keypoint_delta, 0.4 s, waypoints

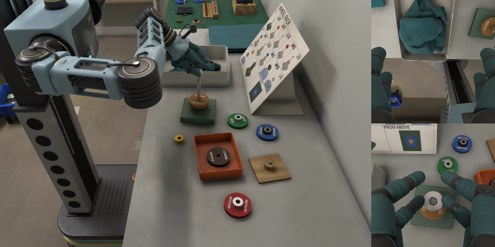R 36 510 860, 71 71 -2, -2 0 -100, 18, tips 19 -17 131, 19 17 131, -19 19 131, -19 -19 131. L 37 319 1109, 0 100 0, -1 0 -100, 112, tips 19 66 131, 19 -66 131, -19 -66 131, -19 66 131. Base. Camera 716, -2 66 75, 100 3 0

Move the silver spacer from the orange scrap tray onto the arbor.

R500507500501500505501500496t500500500i500500500m500486495r500513496 L500500500 B500500500
